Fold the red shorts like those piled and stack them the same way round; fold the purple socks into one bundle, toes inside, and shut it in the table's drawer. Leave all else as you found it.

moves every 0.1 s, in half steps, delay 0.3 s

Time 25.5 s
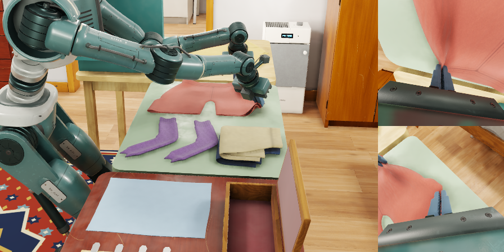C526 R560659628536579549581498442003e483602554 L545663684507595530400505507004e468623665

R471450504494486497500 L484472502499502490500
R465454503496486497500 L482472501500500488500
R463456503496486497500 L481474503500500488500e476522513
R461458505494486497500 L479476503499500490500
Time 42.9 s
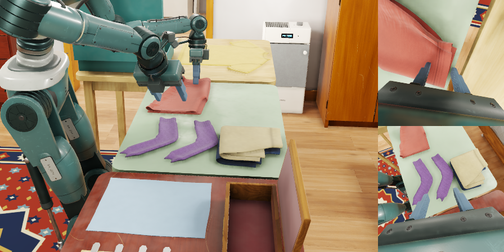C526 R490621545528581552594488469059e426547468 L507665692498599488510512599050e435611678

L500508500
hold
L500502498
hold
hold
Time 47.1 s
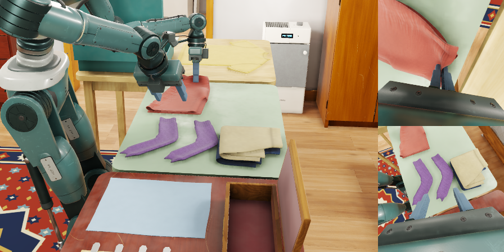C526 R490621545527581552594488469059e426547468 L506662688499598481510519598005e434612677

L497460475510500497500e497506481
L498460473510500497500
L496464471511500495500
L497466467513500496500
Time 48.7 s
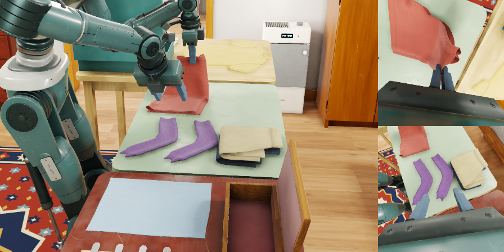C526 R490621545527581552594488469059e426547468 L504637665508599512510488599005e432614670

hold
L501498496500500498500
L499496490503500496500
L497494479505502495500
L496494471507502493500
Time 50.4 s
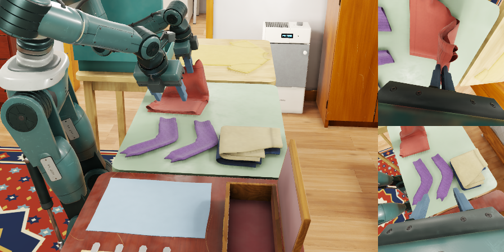C526 R490621545527581552594488469059e426548468 L501638642522593529510469594005e429616660

L497528467512498502500
L496530469512498502500
L496532471512498504500
L495536477513498506500e518492484
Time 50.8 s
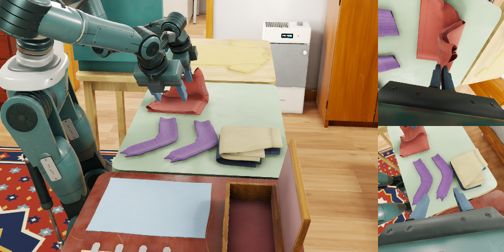C526 R490621545527581552594488469059e426548468 L501642634521590537510460591005e430616655

L497538481513496506500e527490492
L498538486513496506500e529488492
L499536490511496506500e522488487
L499532494509496505500e520490489
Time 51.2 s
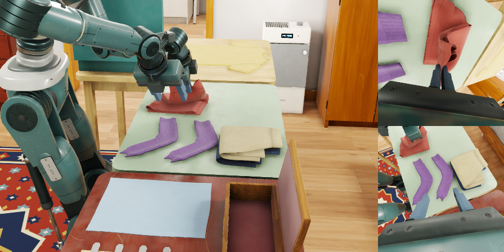C526 R490621545528581552594487469059e426547468 L500650628518587546509452587005e433615649

L499524496506496503500e515494492
L498514500504498503500
L500506500
hold
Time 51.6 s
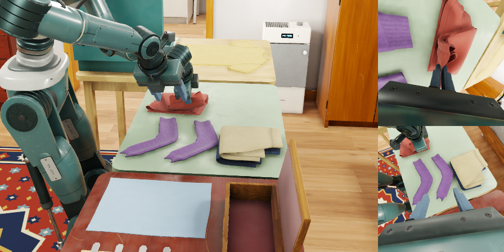C526 R490621545528581552594487469059e426547468 L499658626512583555509444583005e438612647

hold
hold
hold
L498502498498500500510
L499504494496500501513e505498505
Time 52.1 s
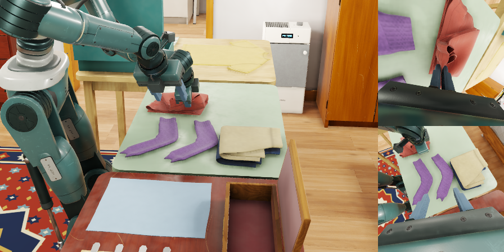C526 R490621545527581552594487469059e426548468 L499660626511582556508443582005e439612647

L499504492496500501500
L501502492494500501511
L499502492494500501500
L499502494494500499509
L497504493494500499500
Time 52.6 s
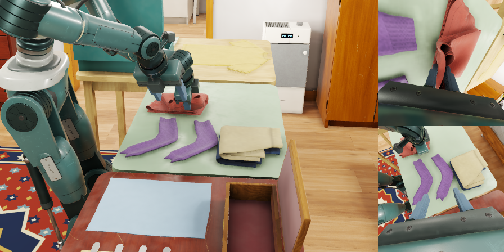C526 R490621545528581552594487469059e426547468 L499660625511583554509445583018e440611647

L499504494496500501500
L501502496498500502500
hold
hold
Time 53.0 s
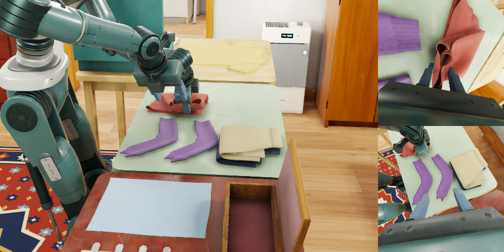C526 R490621545528581552594488469059e426547468 L499661623511586550509449586036e439612647

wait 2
L499500496496500499500
L499500492492500499500
L498502484486500500500
L497504475482500501500e497502508
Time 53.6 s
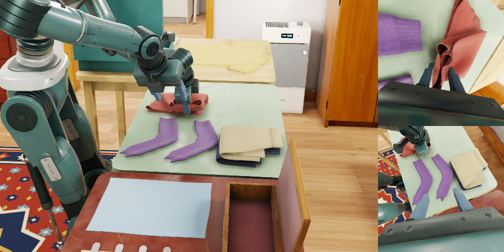C526 R490621545527581552594488469059e426547468 L499661622510587548509451587036e439612647

L496504471482500501500e499502506
L498502469484502500500e498500500
L496504469490500501500e503496496
L496506469496500499500e513494496
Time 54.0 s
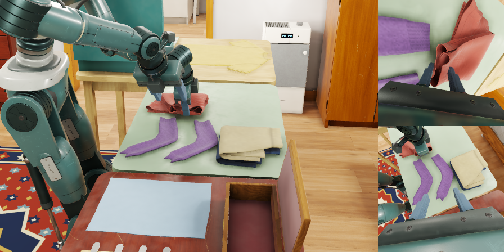C526 R490621545527581552594488469059e426548468 L498662618510592539509460591036e438612647

L498506473e517492496
L499504480e513492494
L498504486e507496493
L499502492
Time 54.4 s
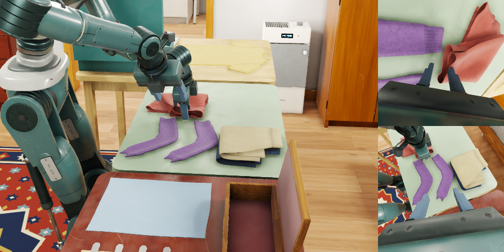C526 R490621545527581552594488469059e426548468 L498663612511594533509466593036e439612647

hold
L500500498
hold
hold
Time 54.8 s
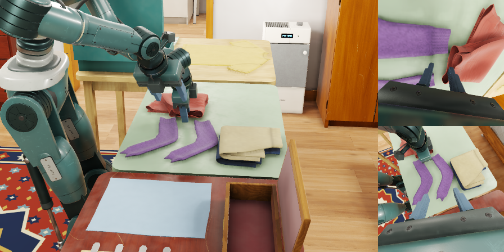C526 R490621545527581552594488469059e426548468 L498663609511594533509466593036e441611646

L499492496
L499480492498500500503
L499462490494500499500
L501448490490500497506
L503436496483502493500
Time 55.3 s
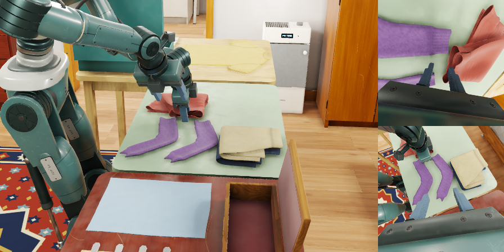C526 R490621545527581552594488469059e426548468 L497662608511594533509466594036e441611645

L504426501475502490505
L507422509473502490500
L510424518473502490503
L510430526475502490500
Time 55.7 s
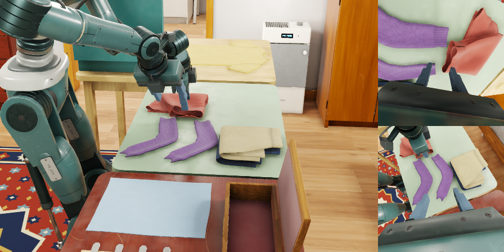C526 R490621545527581552594488469059e426548467 L498647607516597520509478597048e440612649

L510438532479502493500
L508456525486502496500
L507474519492500497500
L503488508496500497500
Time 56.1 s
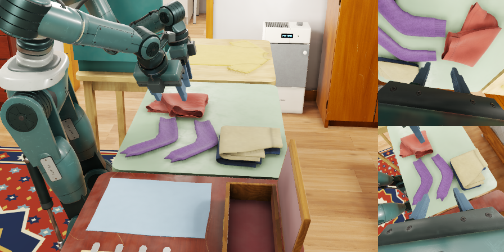C526 R490621545527581552594488469059e426548467 L500633611522597503510495599051e438613654

hold
L500502500
hold
hold
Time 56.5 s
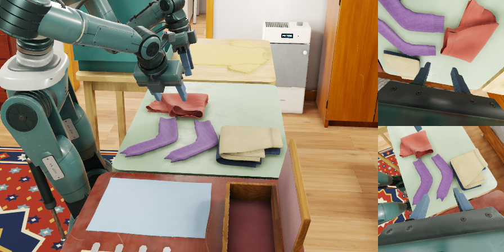C526 R490621545527581552594488469059e426548467 L501628614524597497510500599051e438613657

hold
B496498496
B486492484
B472484468
B460478455
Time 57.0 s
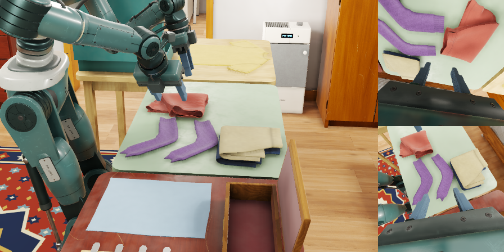C526 R490621545527581552594488469059e426548468 L501628614524597498510500599051e438613657

B454476448
B455477449
B462480456
L502500502 B474486470
